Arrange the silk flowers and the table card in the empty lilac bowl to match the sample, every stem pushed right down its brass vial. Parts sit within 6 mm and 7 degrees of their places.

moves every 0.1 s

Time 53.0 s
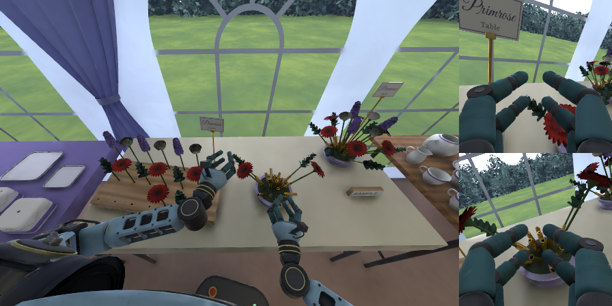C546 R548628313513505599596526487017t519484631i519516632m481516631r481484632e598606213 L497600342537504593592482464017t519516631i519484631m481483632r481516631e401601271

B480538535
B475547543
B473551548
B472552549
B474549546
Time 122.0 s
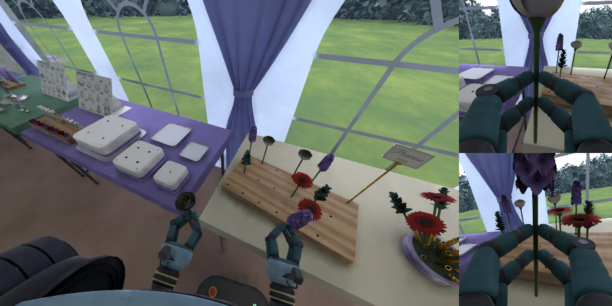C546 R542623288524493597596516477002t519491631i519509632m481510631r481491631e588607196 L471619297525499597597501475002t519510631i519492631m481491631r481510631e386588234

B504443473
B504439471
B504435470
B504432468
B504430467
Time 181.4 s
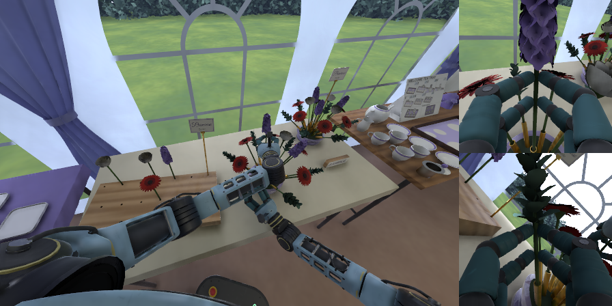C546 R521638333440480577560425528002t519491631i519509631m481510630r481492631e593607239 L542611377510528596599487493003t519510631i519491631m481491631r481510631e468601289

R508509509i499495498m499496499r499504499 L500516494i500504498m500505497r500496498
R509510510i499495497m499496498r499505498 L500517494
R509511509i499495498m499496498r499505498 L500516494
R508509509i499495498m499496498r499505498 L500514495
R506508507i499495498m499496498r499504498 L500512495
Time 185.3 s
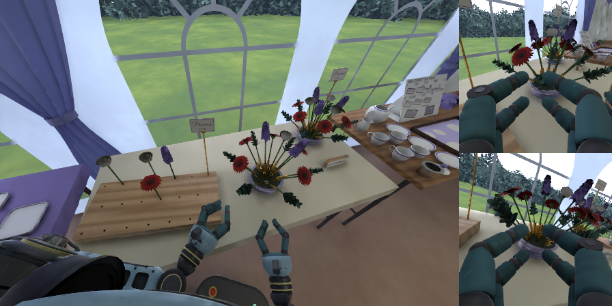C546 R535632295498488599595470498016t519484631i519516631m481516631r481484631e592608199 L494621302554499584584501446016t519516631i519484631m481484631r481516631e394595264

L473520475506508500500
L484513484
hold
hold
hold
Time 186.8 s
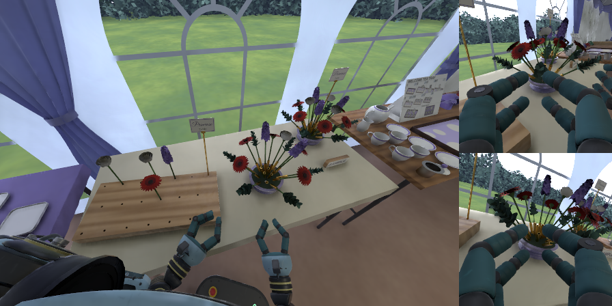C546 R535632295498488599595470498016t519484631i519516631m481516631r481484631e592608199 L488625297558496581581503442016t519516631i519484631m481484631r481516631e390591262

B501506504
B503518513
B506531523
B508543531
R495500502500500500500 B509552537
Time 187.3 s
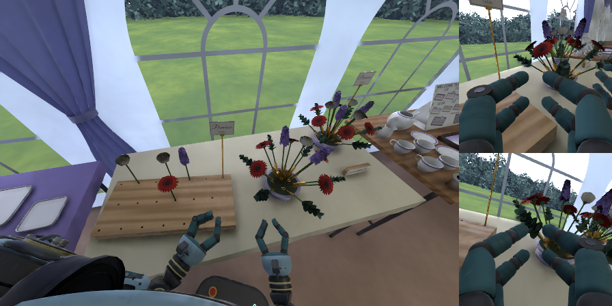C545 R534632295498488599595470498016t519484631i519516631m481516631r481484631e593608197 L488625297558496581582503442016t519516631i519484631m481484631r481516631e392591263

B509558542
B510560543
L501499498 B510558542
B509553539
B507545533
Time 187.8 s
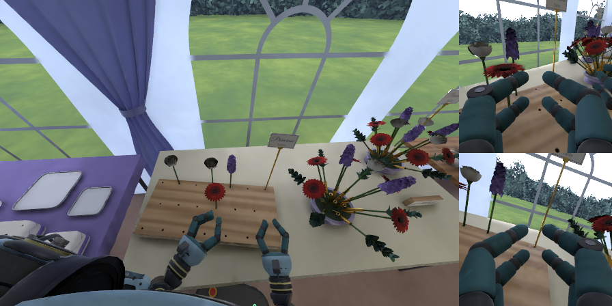C546 R535632295498488599596470498016t519484631i519516631m481516631r481484631e595608196 L489625297558496581581503442016t519516631i519484631m481484631r481516631e394591262

B506534525
R503499497 B504521516
hold
hold
hold
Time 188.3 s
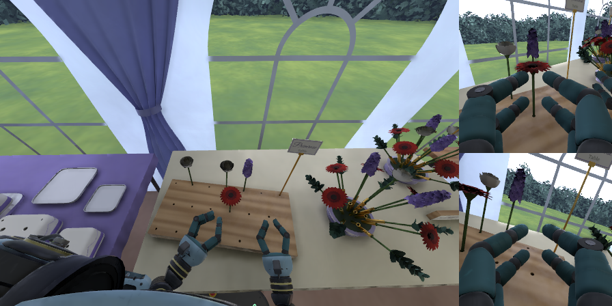C546 R536632295498488599596471498016t519484631i519516631m481516631r481484631e592607199 L489625297558496581581503442016t519516631i519484631m481484631r481516631e390591262

hold
hold
hold
hold
hold
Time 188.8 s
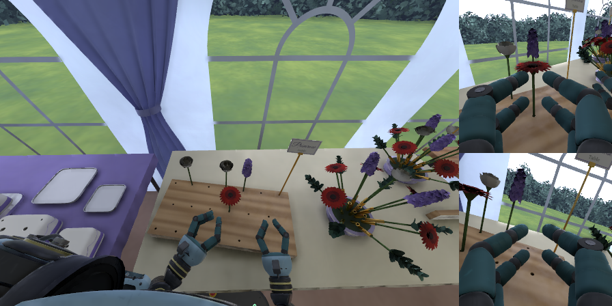C546 R535632295498488599596471498016t519484631i519516631m481516631r481484631e593608199 L489625297558496581581503442016t519516631i519484631m481484631r481516631e391591262

R501500500 L500500500
R503500504500502502500 L496502506500502500500
R507500511499506504500 L491504514499505500500
R512500521498511507500 L483507527498509501500
R517501530497515510500 L477510540497513501500
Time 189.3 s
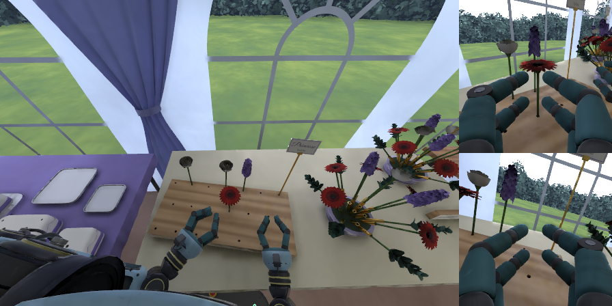C545 R538632299505489599597475492016t519484631i519516631m481516631r481484631e590609200 L485627302563497578578503437016t519516631i519484631m481484631r481516631e388587265

R520501536497518512500 L476512550497515501500
R522501539497520514500 L479513556497517502500
R522501540497520514500 L488512559497517502500
R521501541497521514500 L498511560496517503500
R520501540497520513500e463515527 L509509559496516502500
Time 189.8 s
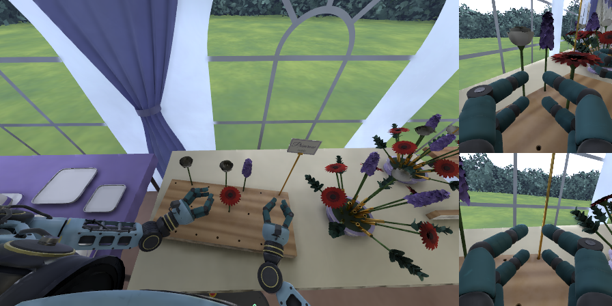C546 R547633315533496594594492467016t519484631i519516631m481516631r481484631e578616205 L481632324580500561561501420016t519516631i519484631m481484631r481516631e386577272

R518501538497520513500e464513529 L516507554496514502500
R515501531497516510500 L517504543497511502500
R510500522498512508500 L515502530498507502500
R506500512 L510500517499504501500
hold
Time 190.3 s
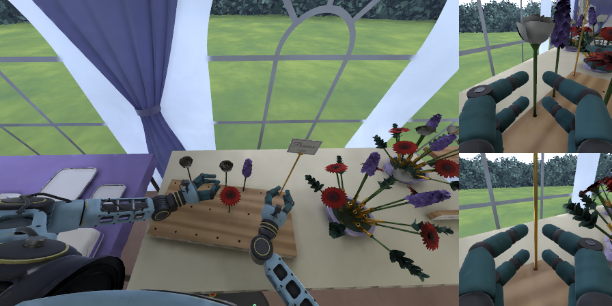C546 R552633325550503587587501450016t519484631i519516631m481516631r481484631e567619214 L486633338587504550550500413016t519516631i519484631m481484631r481516631e391580279

hold
hold
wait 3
R501499499 L501499498
R502499498 L501499497
hold
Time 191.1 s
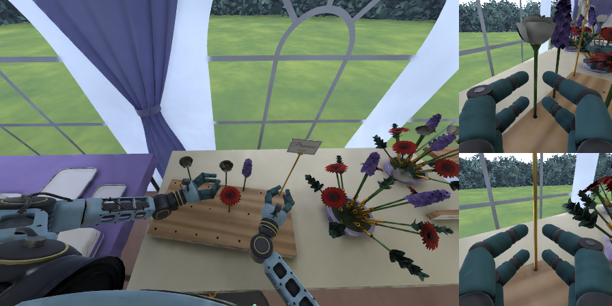C546 R552633325550503587587501450016t519484631i519516631m481516631r481484631e566619215 L487633338587504550550499413016t519516631i519484631m481484631r481516631e391580279

hold
hold
L501499499
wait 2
R503500504 L506500502
R506500510 L511500505
R509500516 L517501509
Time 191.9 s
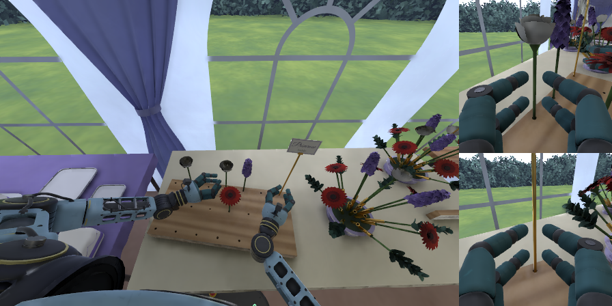C546 R553633326550503587587501450016t519484631i519516631m481516631r481484631e567619215 L488633339587504550550499413016t519516631i519484631m481484631r481516631e392581280

R511501519 L519501511
R511501519 L520501511
R511500517 L518500510
R508499512 L514499507
R506499508 L511499504
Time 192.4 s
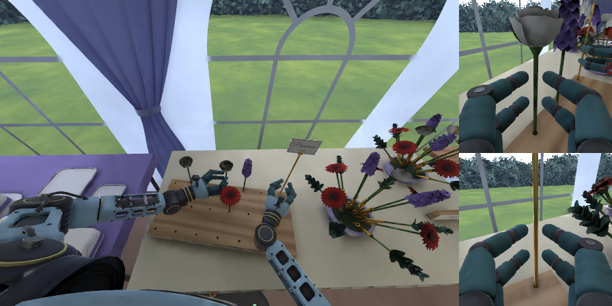C546 R556634333550503587587501450016t519484631i519516631m481516631r481484631e567619220 L494634343587504550550499413016t519516631i519484631m481484631r481516631e396585282

R504500504
hold
L501500500
hold
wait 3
Rt500505500i500494500m500496500r500505500 L500499499t500495500i500505500m500504500r500495500
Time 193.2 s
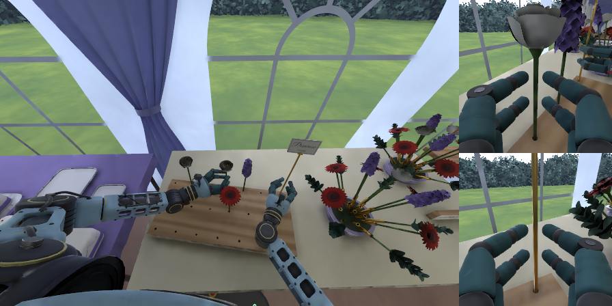C546 R557634335550503587587501450016t519484631i519516631m481516631r481484631e567619221 L496634344587504550550499413016t519516631i519484631m481484631r481516631e397586283

hold
Rt500505500i500494500m500496500r500505500 Lt500495500m500504500r500495500
Rt500505500i500494500m500496500r500505500 Lt500495500i500505500m500504500r500495500
Rt500505500i500494500m500496500r500505500 Lt500495500i500505500m500504500r500495500
Rt499500500i500499499m500496500r500503500 Lt500497500i500505500m500504500r500495500
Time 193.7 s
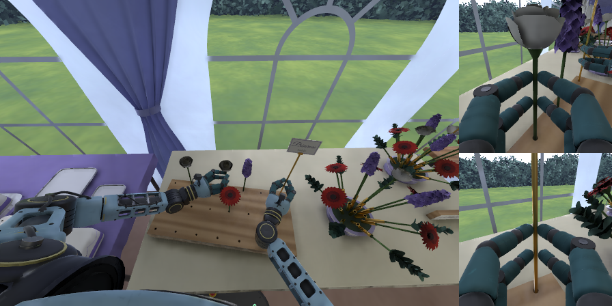C546 R557634335550503587587501450003t519490631i519510632m481511631r481490631e567619221 L496634344587504550550499413004t519509631i519490631m481489631r481510631e397586283

Rm500495500r500500499 Lt500499499i500501499m500501500r500499499
Rt500504498i500493497m500497498r500505497 Lt500496498i500506497m500505498r500494497
Rt500506498i500492497m500497498r500507497
Ri500493498
Ri500493498m500496499 Lm500504498r500495498
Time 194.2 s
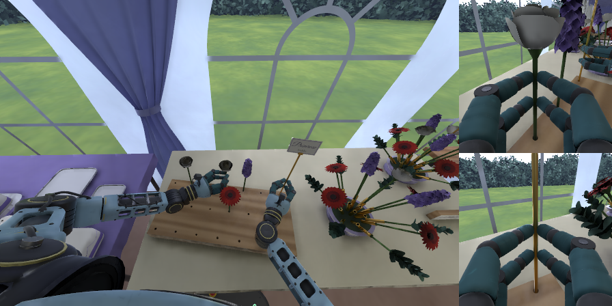C546 R557634335550503587587501450002t518491631i519509632m481510631r481491631e567619221 L496634344587504550550499413002t519508631i519490631m481490631r481509631e397586283

hold
Rm500496498
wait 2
R501495499 L501495498
R501490499 L501490498
R501482499 L501482499
R501476499 L501476499
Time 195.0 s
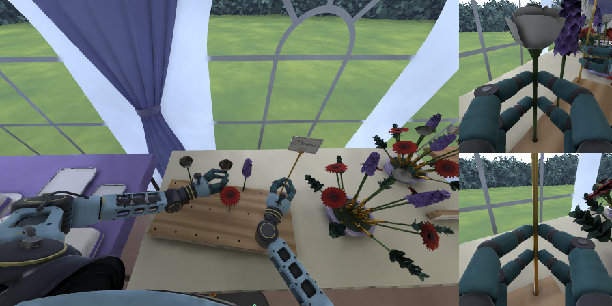C546 R558632335550503587587501450002t518491631i519509632m481510630r481491631e567619221 L496631343587504550550499413002t519508631i519490631m481490631r481509631e396585282

R501472499 L501472499
R501471499e501499500 L501471499
R501473499e501499501 L501472499
R501475498e502499500 L500474498
R502480490500498497500 L497475495501497499500
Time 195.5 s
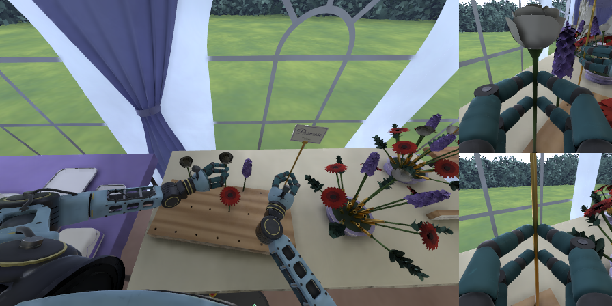C546 R558621335550503587587501450002t518491631i519509632m481510631r481491631e567619220 L496621344587504550550499413002t519508631i519490631m481490631r481509631e392580281

R503484479501496494500 L492475489501494497500
R504488462501494492500 L484477478501490496500e483484483
R506492447501493491500 L477479467502488495500
R507495437500493492500 L472483456502485495500
R507497433500493492500 L471489448503483495500
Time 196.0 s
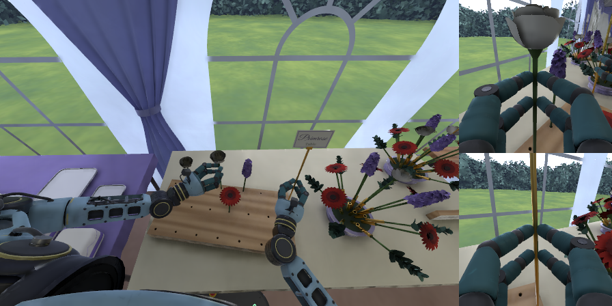C546 R559617321543499590590493457002t518491631i519509632m481510631r481492631e576616206 L489612335580499560560498420002t519508631i519490631m481490631r481509631e386574275

R508500432499493494500e545468449 L476495441503481496500
R509502432498492495500i499492497m499495498r499505498 L483501437502479496500
R510504432497492495500 L496506435501478497500
R512505432497492496500 L508509435500478498500
R512506434497492497500 L521510439499479499500
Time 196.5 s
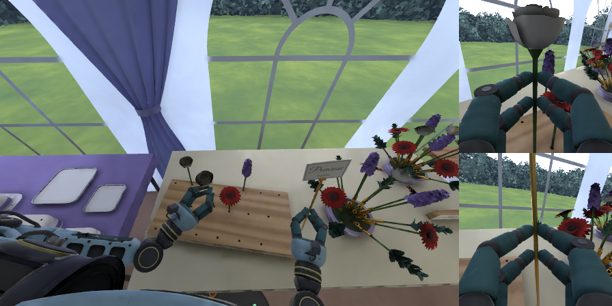C546 R562618294533499594593485467002t518491631i519509632m481510631r481492631e595600188 L484613312561494579579496439002t519508631i519490631m481490631r481509631e384578267

R512507438496492498500 L529510445498481500500
R511506450497493499500 L529508457497485501500
R509505463498495499500 L524505470497489501500
R505503479t501504498i499492497m499495498r499504498 L515502483
R502502490
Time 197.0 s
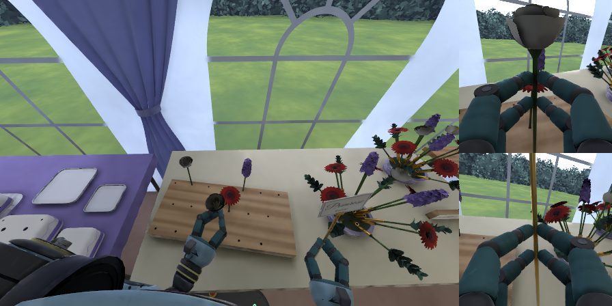C545 R565620276524503597596482477002t518491631i519509632m481510631r481492631e608583184 L492616296543497590590495457002t519508631i519490631m481490631r481509631e395598257

L503500497499499500500
hold
Ri499493498m499495499r499505499 L500500500
Ri499493498m499495499r499505499
Ri499493497m499495499r499505499
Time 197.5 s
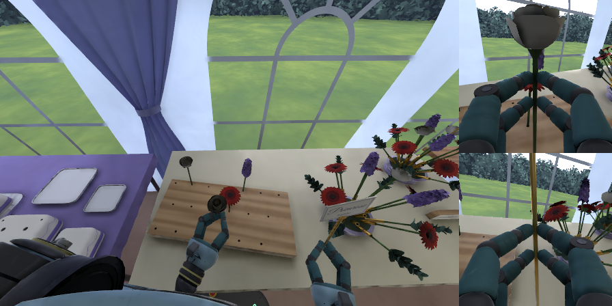C545 R566620275524502597596482477002t519491631i519509632m481510631r481491631e608583184 L493616296542498591590495458002t519508631i519490631m481490631r481509631e396600256

hold
L499500501
R499500500 L499501502
hold
hold
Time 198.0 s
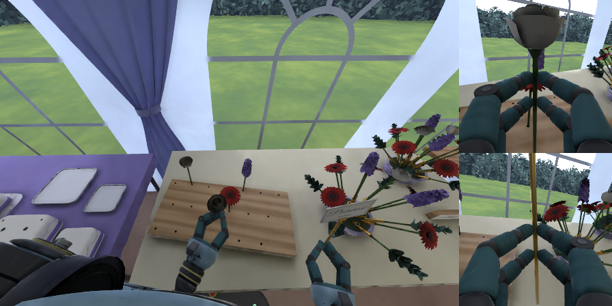C545 R566620275524502597596482477002t519491631i519508632m481510631r481491632e608583184 L493616296542498591590495458002t519508631i519490631m481490631r481509631e396599256

L499500500
hold
hold
B499498500
B498491500
B495481500
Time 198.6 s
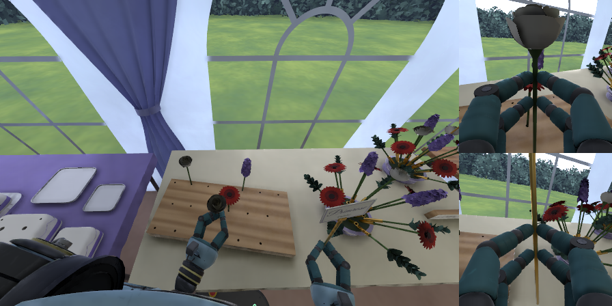C546 R566620275524503597595481477002t519491631i519508632m481510631r481491632e609583184 L493616296542498591590494458002t519508631i519490631m481490631r481509631e397599256

B493471500
R504501498 B490462501
Rt500504499i499493498m499495498r499505498 B489454501
B487447501
B485442500
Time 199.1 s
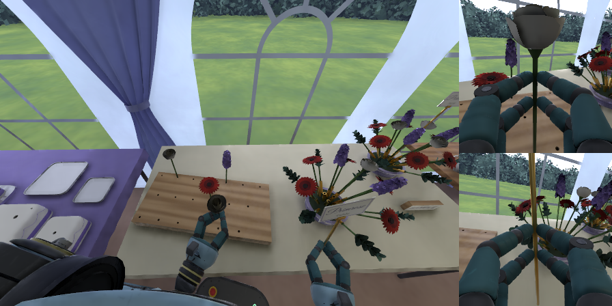C546 R566620275524503597595482477002t519490631i519508632m481510631r481491632e606583185 L493616296542498591590495458002t519508631i519490631m481490631r481509631e394599258

B484438501
B484435501
B484434501
B484436500
B484438500
